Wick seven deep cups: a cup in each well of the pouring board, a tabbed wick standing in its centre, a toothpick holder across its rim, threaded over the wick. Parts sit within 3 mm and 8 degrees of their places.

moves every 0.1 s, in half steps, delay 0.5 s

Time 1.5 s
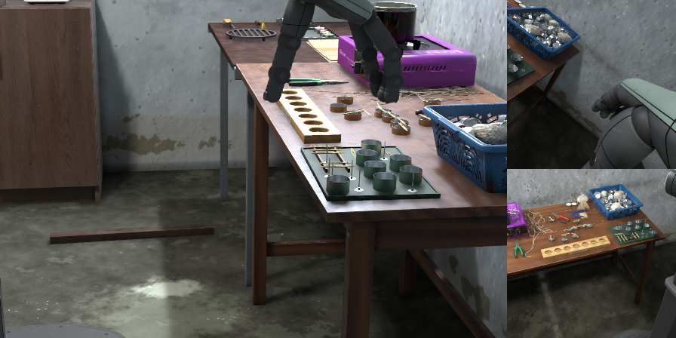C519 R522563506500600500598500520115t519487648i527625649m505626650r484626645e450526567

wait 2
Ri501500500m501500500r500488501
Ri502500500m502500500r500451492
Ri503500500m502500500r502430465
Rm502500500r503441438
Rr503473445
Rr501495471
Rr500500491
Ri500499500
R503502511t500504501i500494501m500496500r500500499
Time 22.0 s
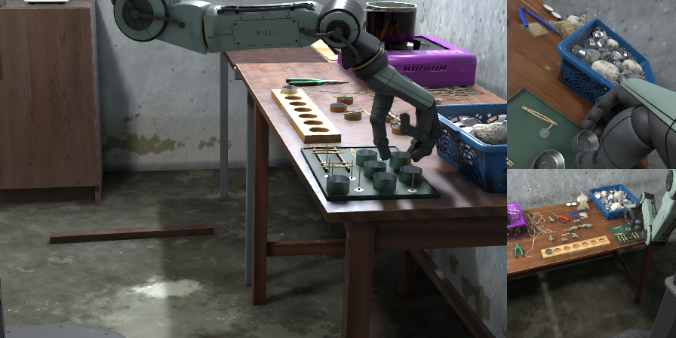C519 R566614611500600500599500510032t520528649i531579650m508581650r487549574e453556625

R470498598
R470502598501498501500t499504499
R470502598
R468500597
R467500598
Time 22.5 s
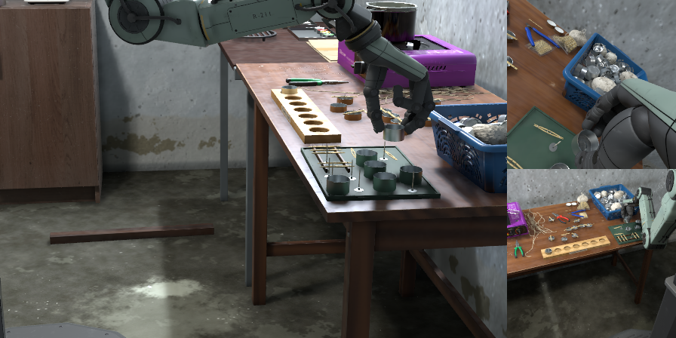C519 R562603621500600499599500510032t520528649i531579650m508581650r487549574e449558629

R470500598
R470500598501498501500
R468500597
R468500597
R470500598501498499500
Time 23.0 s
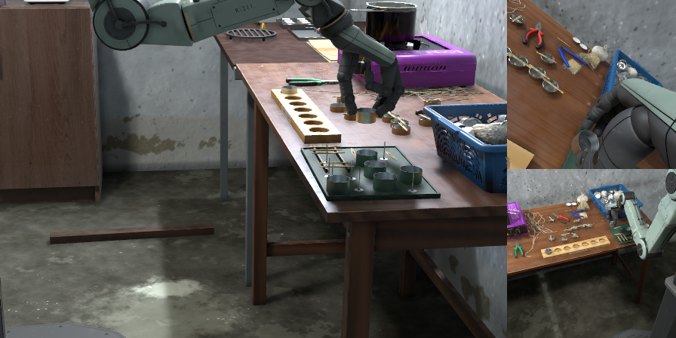C519 R553603648500600499599500511032t518528649i531579650m508581650r487549574e439562638

R470500598t501505499
R468500597501498501500
R470500598
R470500598
R468500597
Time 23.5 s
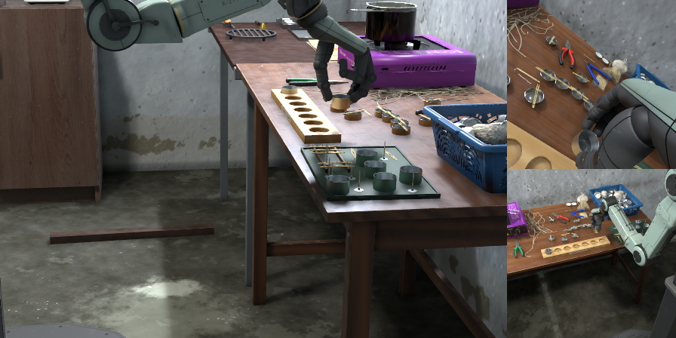C519 R544603675500600499599500511032t518528649i531579650m508581650r487549574e434563645

R468500597
R468500597500498500500
R470502593
R474506586
R479522565
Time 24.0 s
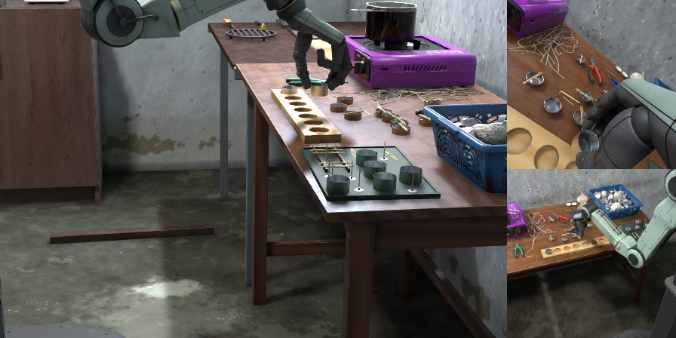C519 R535603703500600500599500512032t519529649i531579650m508581650r487549574e433563652

R486534544
R492534521
R497526508
R499516501
hold
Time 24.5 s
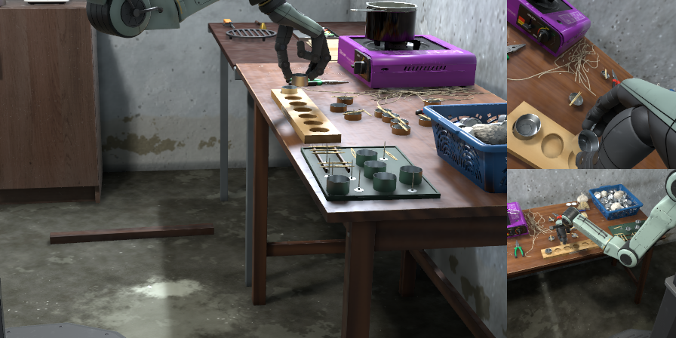C519 R526604728500600499599500513032t519529649i531579650m508581650r487549574e435560663

hold
hold
R500504500
R500508500
R500512500
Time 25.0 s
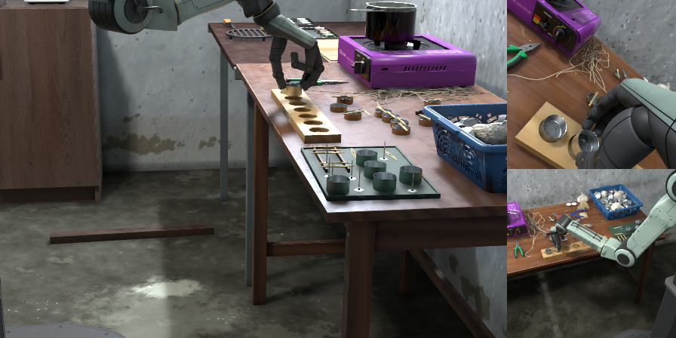C519 R524611735500600499599500513032t519529649i531579650m508581650r487549574e435559665

R500512500
R500512500t502504499
R500510500
R500506500
Rt500503500
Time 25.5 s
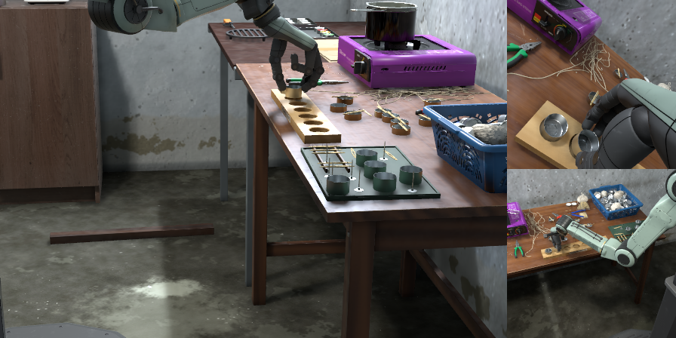C519 R524612735500600500599500513032t519529649i531579650m508581650r487549574e435559665

R499502499t500501500i500499500m500499500
Rt499500500i500501500m500501500
R500500500t500499500
Ri500501500m500502500
Rt500499500i500501500
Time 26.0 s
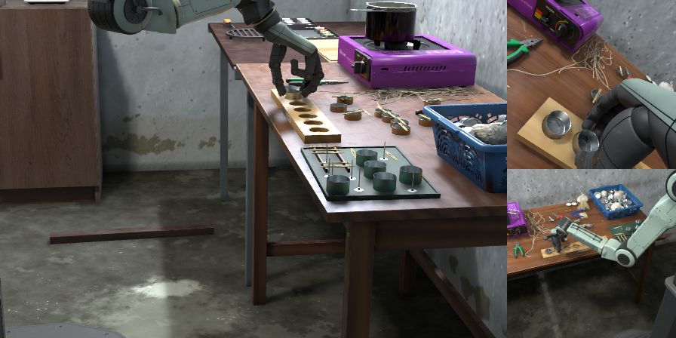C519 R524615735500600500599500513032t520529648i531579650m508581650r487549574e435559665

Rt500497500i500503500m500503500
Rt500494500i500508500m500507500r500500502
Rt500493500i500510500m500508500r500499504
Ri500508499m500506500r500499505
Rt500499500
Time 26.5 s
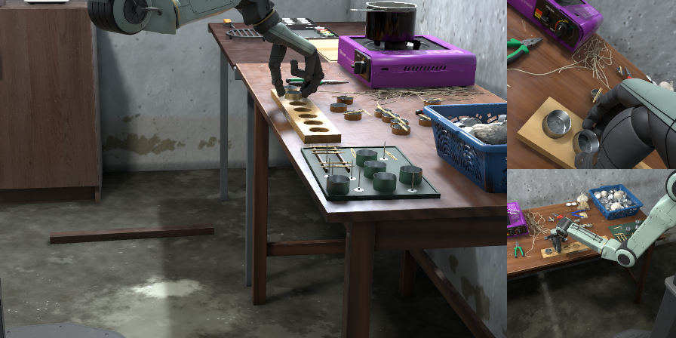C519 R524615735500600500599500513035t520527649i531581651m508582650r487549574e435559665

Ri500501500r500500502
hold
Rr500500501
hold
hold
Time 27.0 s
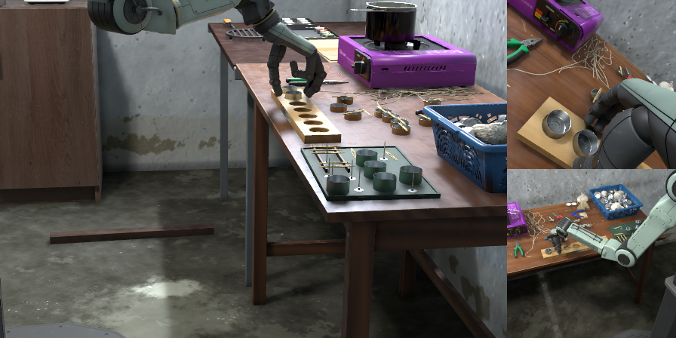C519 R524615735500600500599500513052t519520649i531591650m508591650r487548578e435559665

R500494500
R500486500
R500480500
R500476497
R505472479
R511472456
R516482430
R519492407500502500500
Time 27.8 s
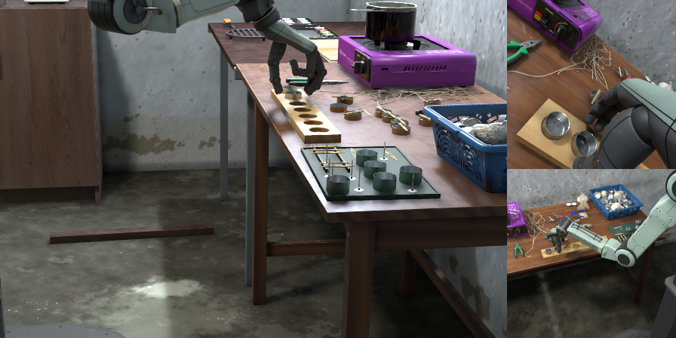C519 R524613735500600500599500513052t519521649i531592650m508591650r487548580e435559665

R522498399500504500500
R523500397500506500500
R523502397500506500500
R522502396500506500500
R523500397499508499500
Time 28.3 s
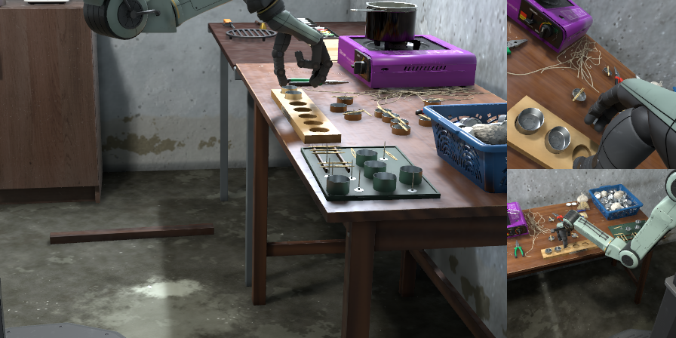C519 R527607723500600500599500513052t519521649i531592650m508591650r487548580e433561660

R523500397497508500500
R523500397499508501500
R523500397500508500500
R522500396499508499500
R521500397497508500500
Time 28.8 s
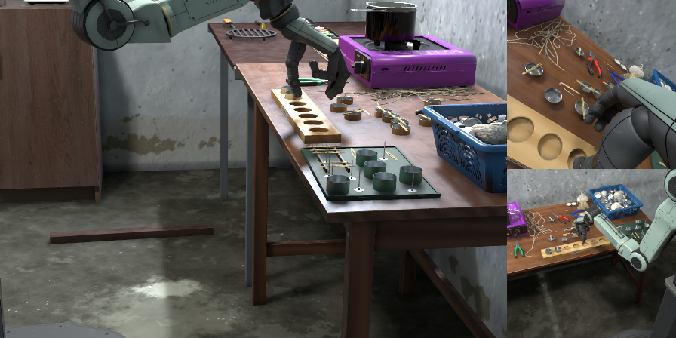C519 R534607694500600501600500508052t519521649i531592650m508591650r487548580e429564649

R523500397497508500500
R525500399499508499500
R523500397500506500500
R522500399500506500500
R522498401499506499500
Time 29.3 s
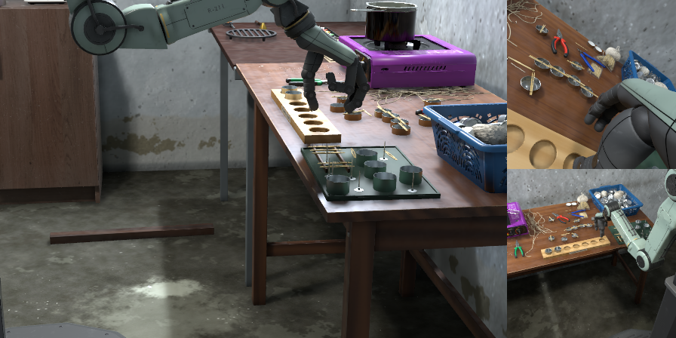C519 R540607665500600501600500500052t519521649i531592650m508591650r487548580e428565642

R520500408497504500500
R516500421
R513502435
R511506454
R506508472
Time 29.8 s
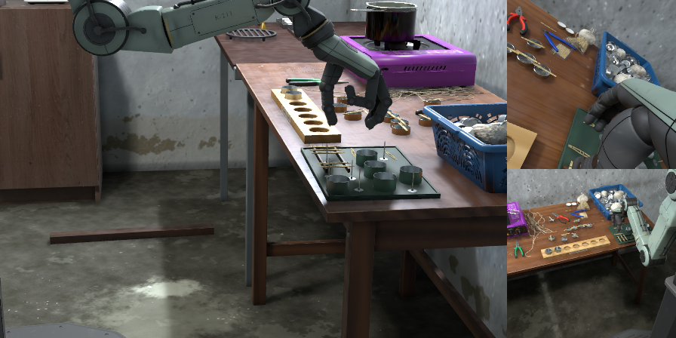C519 R547607637500600501600500494052t519521649i531592650m508591650r487548580e431564637

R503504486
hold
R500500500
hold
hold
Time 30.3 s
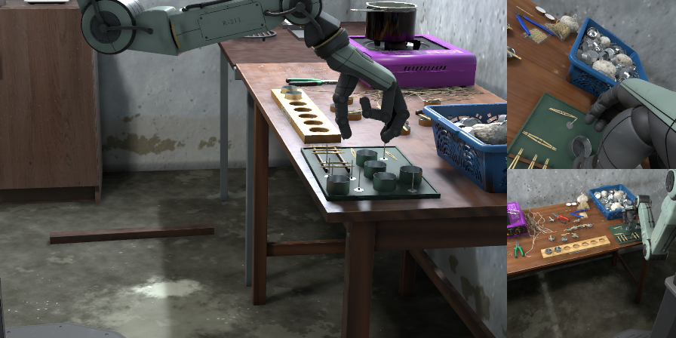C519 R551608619500600500600500493052t519521649i531592650m508591650r487548580e437563632

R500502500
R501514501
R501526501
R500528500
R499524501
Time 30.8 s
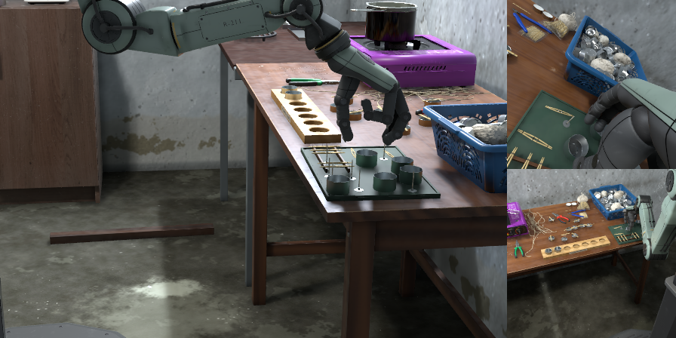C519 R552608618500600500600500493052t519521649i531592650m508591650r487548580e438562631

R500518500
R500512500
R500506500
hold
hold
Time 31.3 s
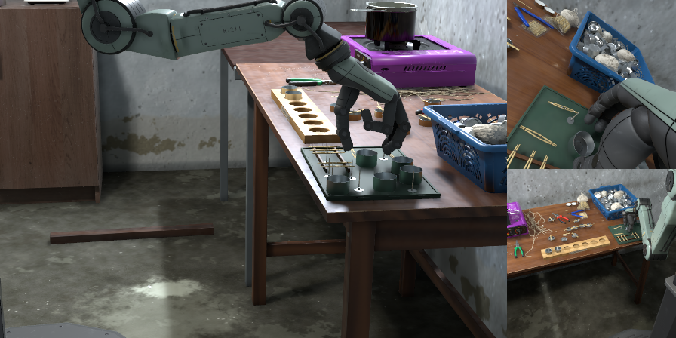C519 R552614618500600500600500493052t519521649i531592650m508591650r487548580e437563631

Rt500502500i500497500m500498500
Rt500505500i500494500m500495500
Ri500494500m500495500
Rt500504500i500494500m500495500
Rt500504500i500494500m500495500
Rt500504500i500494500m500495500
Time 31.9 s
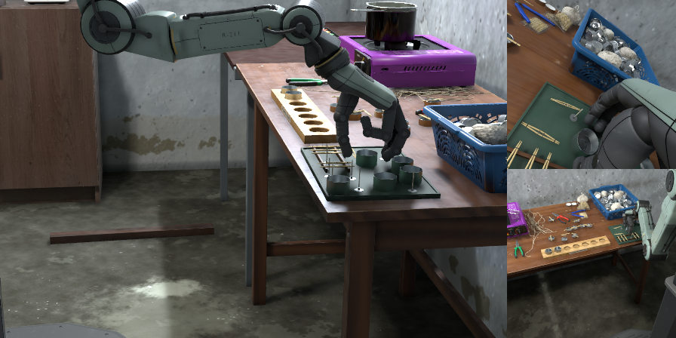C519 R552616618500600500600500493052t519521649i531592650m508591650r487548580e437563631

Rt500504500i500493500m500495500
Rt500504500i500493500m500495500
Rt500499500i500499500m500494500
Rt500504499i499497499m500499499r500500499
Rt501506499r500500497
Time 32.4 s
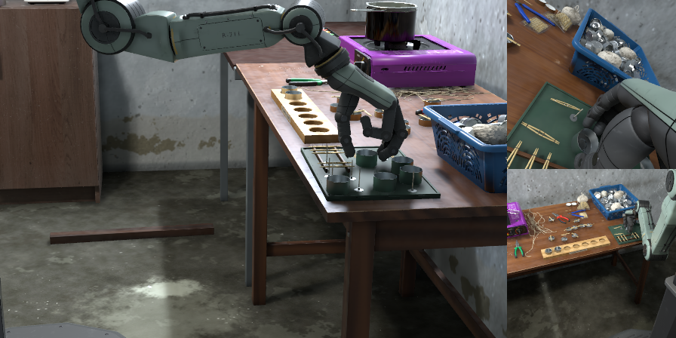C519 R552616618500600500600500493038t520526649i531583650m508584650r487548580e437563631

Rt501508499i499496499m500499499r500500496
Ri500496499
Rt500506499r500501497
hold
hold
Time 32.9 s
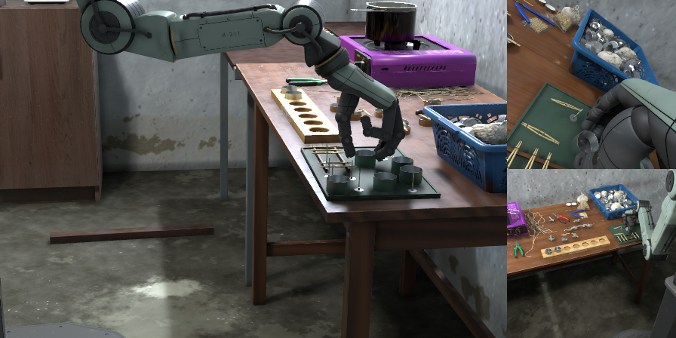C519 R552616618500600500600500493033t519526649i531578651m508579651r487548580e437563631

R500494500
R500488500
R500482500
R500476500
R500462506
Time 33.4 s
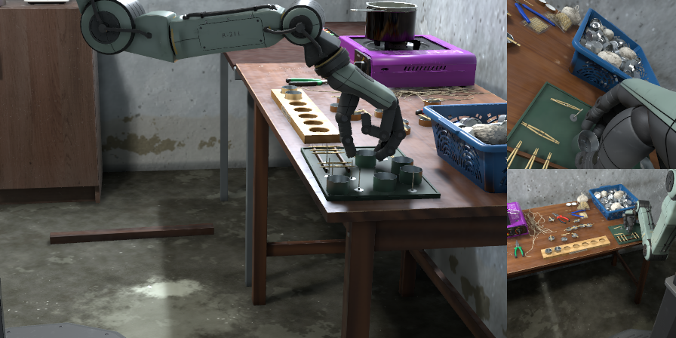C519 R552616618500600500600500493032t519528649i531578650m508580650r487549574e437563631

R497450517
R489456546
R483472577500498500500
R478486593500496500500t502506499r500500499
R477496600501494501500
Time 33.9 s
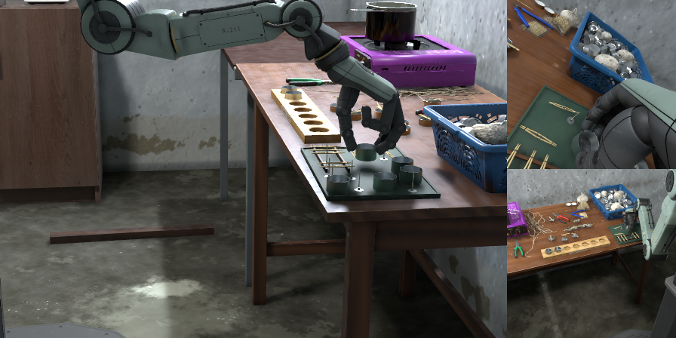C519 R551612618500600500600500493032t519528649i531578650m508580650r487549574e437563631

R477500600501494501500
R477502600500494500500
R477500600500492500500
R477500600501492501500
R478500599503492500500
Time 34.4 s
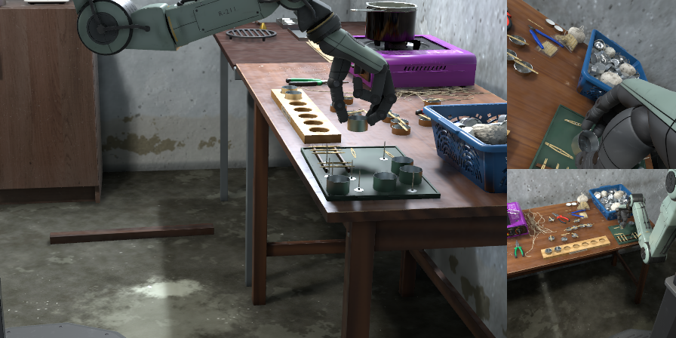C519 R548603633500600499600500494032t519528649i531578650m508580650r487549574e433564635

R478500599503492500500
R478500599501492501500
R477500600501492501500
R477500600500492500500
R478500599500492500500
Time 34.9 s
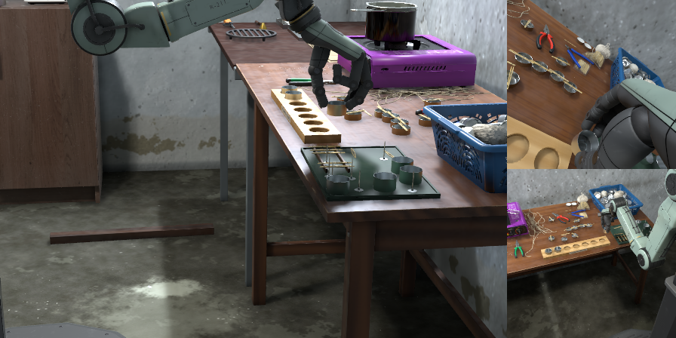C519 R541603661500600499600500501032t520528649i531578650m508580650r487549573e429565641

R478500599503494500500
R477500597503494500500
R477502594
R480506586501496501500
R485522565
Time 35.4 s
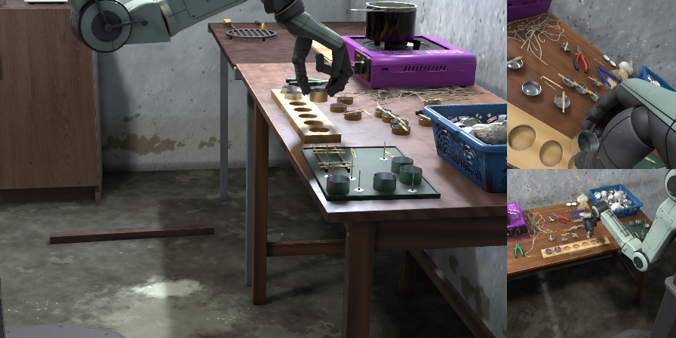C519 R534603689500600499600500508032t520528649i531578650m508580650r487549573e428564647

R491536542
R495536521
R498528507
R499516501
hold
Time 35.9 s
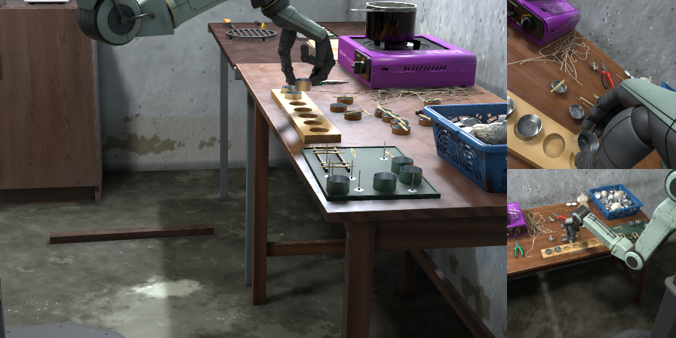C519 R528604715500600500599500513032t520528649i531578650m508580650r487549573e431563655

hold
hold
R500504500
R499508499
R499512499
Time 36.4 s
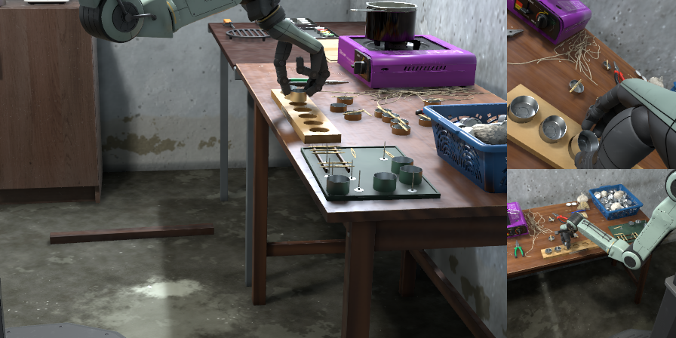C519 R526611721500600500599501513032t520528649i531578650m508580650r487549573e432562657

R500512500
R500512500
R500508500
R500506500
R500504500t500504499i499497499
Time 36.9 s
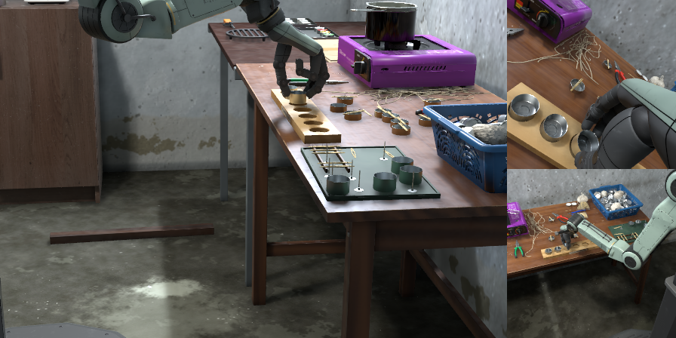C519 R526613721499600500599500513032t520528649i531578650m508580650r487549573e431562657

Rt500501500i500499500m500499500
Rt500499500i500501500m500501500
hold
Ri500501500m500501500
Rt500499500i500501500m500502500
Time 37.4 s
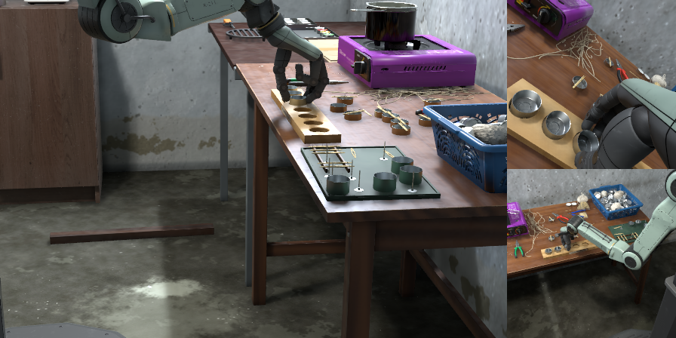C519 R526615721499600500599501513032t520528649i531578650m508580650r487549573e431562657

Rt500497500i500503500m500503500
Rt500494500i500508500m500507500r500500502
Rt500492500i500512500m500509500r500499504
Rt500495500r500499505
Rt500499500i499504500
Rr500500502
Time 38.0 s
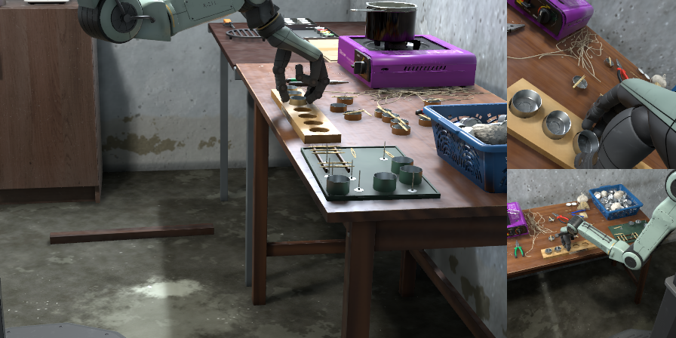C519 R526615721500600500599500513036t520526649i531580651m508582650r487549573e431562657

Rt500502500
Rt500501500r500500501
hold
hold
R500494500
R500488500
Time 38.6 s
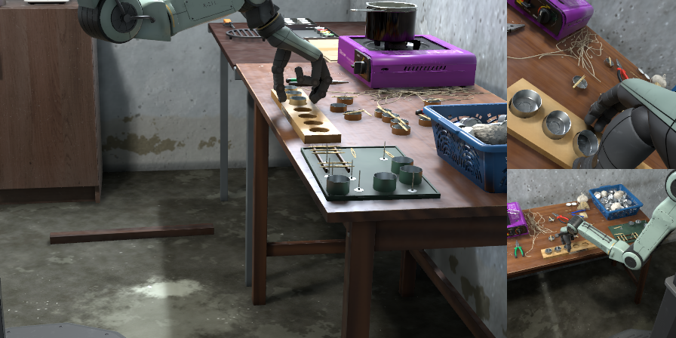C519 R526615721500600500599500513052t519521649i531592651m508591650r487548579e431562657

R500480500
R502474496
R508470479
R512472458
R521482430
R530492410
R532498400
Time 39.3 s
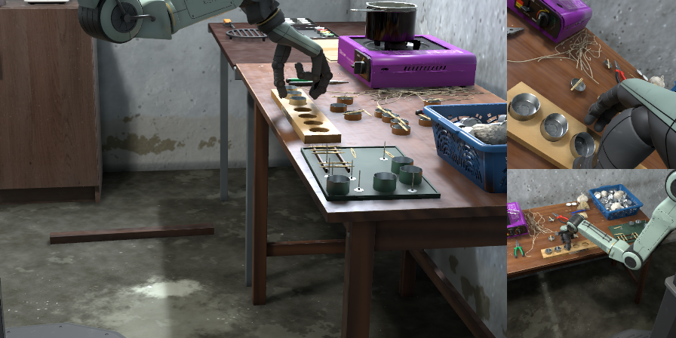C519 R526612721500600500599500513052t519521649i531592651m508591650r487548579e431562657

R530500399
R530502399499502499500
R530500399
R533500399
R533500399
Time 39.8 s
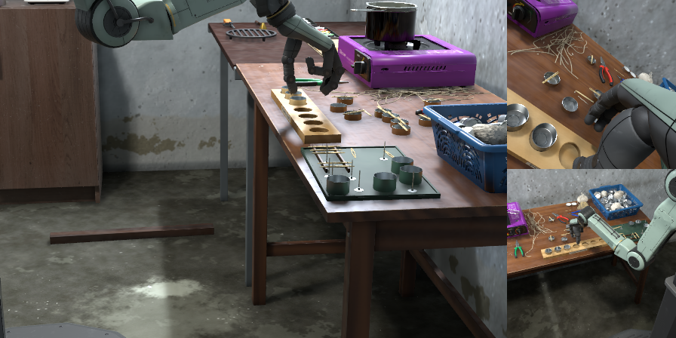C519 R532607704499600500599501513052t519521649i531592651m508591650r487548579e430563652

R532500397
R532500397
R530500399499502499500
R530500399
R530500399499502501500
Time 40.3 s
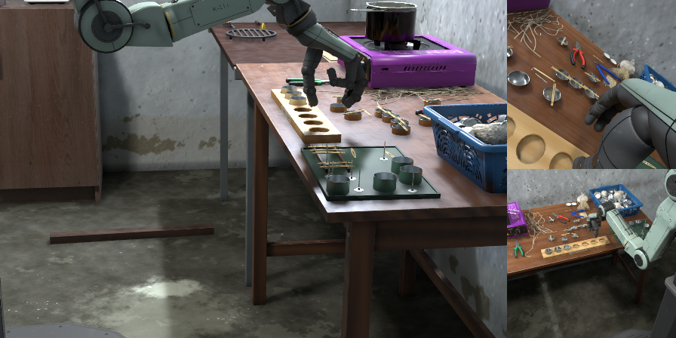C519 R541607675500600500599500513052t519521649i531592651m508591650r487548579e430564644

R533498399
R532500400499502499500
R532500400499502499500
R530500399
R530498399
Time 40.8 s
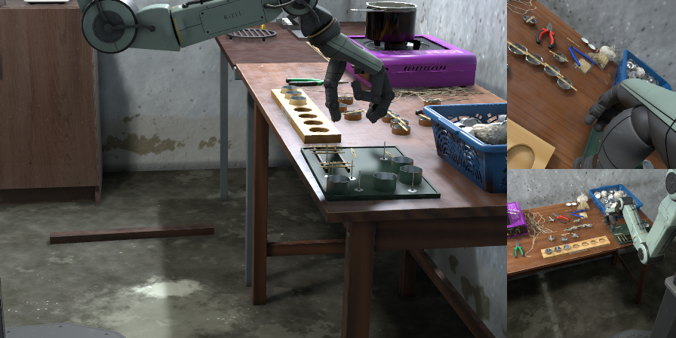C519 R550607647500600500599500512052t519521649i531592651m508591650r487548579e435563638

R530500402
R529500409499502499500
R524500421
R520500437
R514504456
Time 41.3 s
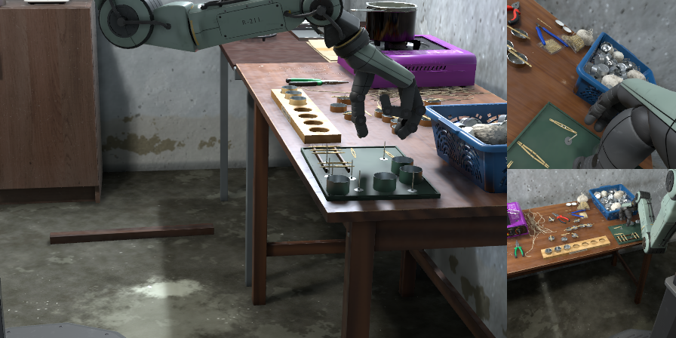C519 R559607619500600500599500511052t519521649i531592651m508591650r487548579e445560630

R509508472
R503506486
hold
R500500500500500500500
hold
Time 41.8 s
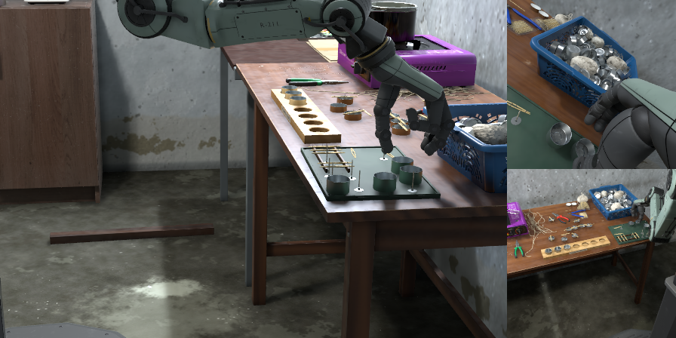C519 R567607597500600500599500510052t519521649i531592651m508591650r487548579e456553619

hold
R501512501
R500526503
R499528501
R500524500
R500518500
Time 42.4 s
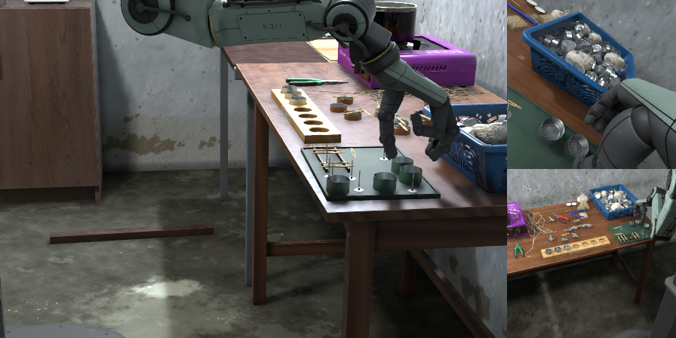C519 R567609594500600500599500510052t519521649i531592651m508591650r487548579e458552617

R500512500
R500508500
hold
hold
Rt500502500i500496500m500497500
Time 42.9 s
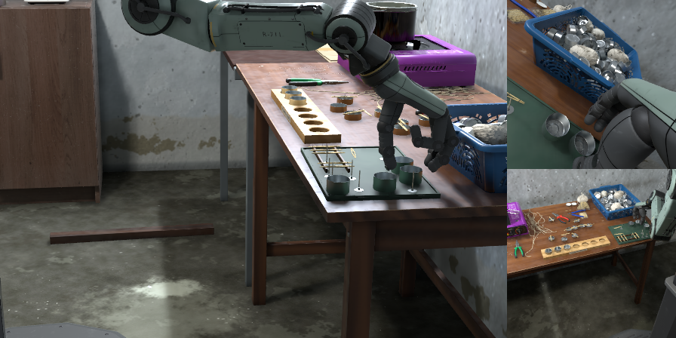C519 R568614595500600500599500510052t519521649i531592651m508591650r487548579e458552617

Rt500505500i500493500m500494500
Rt500505500i500493500
Rt500505500i500492500m500494500
Rt500504500i500492500m500494500
Rt500505500i500492500m500494500
Rt500501499i500495499m500494499
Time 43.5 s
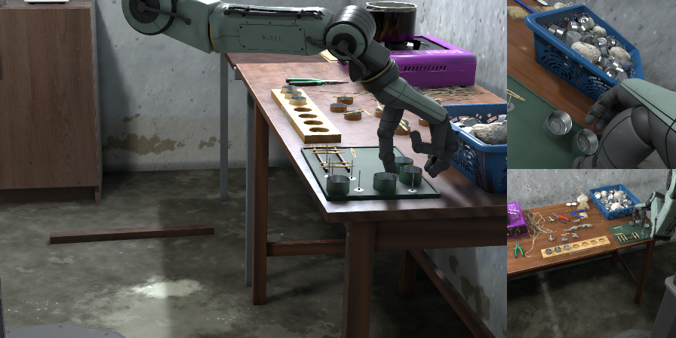C519 R568616594500600500599500510051t519521649i531591651m508591650r487548579e458551617

Ri500498499m500494500
Rt500503500i500496499m500499500
Rt500507499i500495499m500500499r500500498
Rr500500497
Rm500499499r500500496
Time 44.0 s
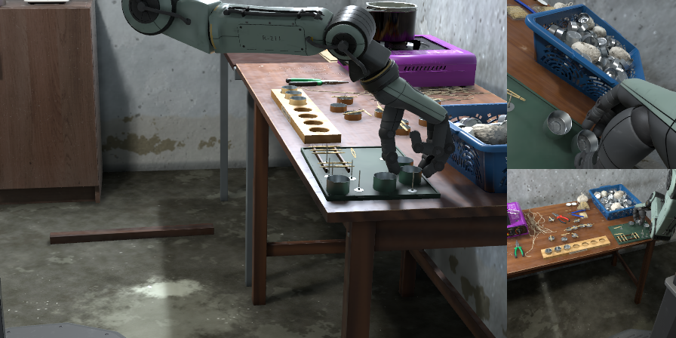C519 R568616594500600500599500510034t519527649i531579651m508581650r487548579e458551617

Rt501506499i499496499
Rr500501497
hold
hold
R500494500
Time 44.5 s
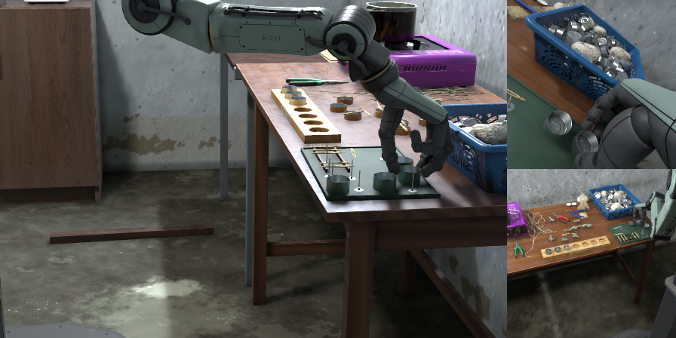C519 R568616594500600500599500510032t519527649i531577650m508579650r487548578e458551617

R500488500
R500482500
R499476501
R497462506
R494450517
R485456548t502506500
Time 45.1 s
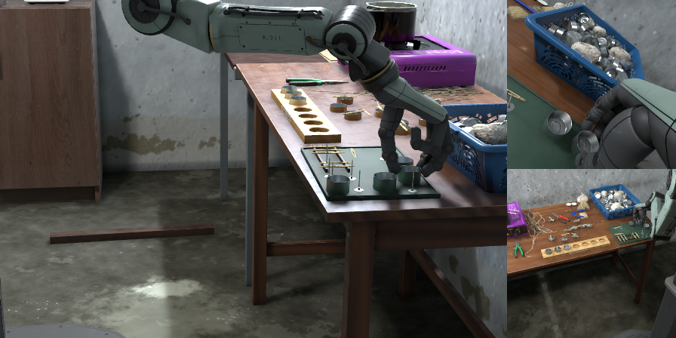C519 R568616594500600500599500510032t519527649i531577650m508579650r487549574e458551617

R476472576
R468488591
R468496597
R467502598
R468502597501498501500
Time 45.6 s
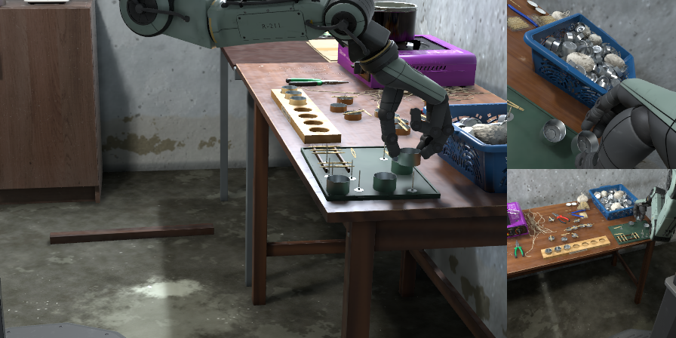C519 R567607596500600500599500510032t519527649i531577650m508579650r487549574e457553618

R468502597
R468500597
R467500598500498500500
R468500597
R468502597501498501500
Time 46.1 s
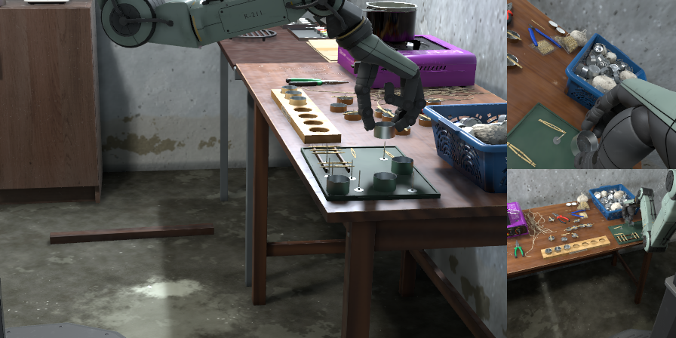C519 R558603620500600500599500510032t520527649i531577650m508579650r487549574e446559629

R468500597
R468500597
R468500597
R467500598
R468500597501498499500
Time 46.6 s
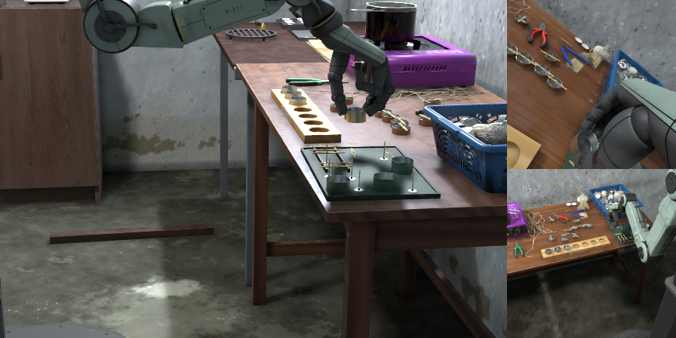C519 R549603647501600499599500511032t520527649i531577650m508579650r487549574e435563638

R468502597
R468500597501498501500
R470502593
R473508584
R479520565
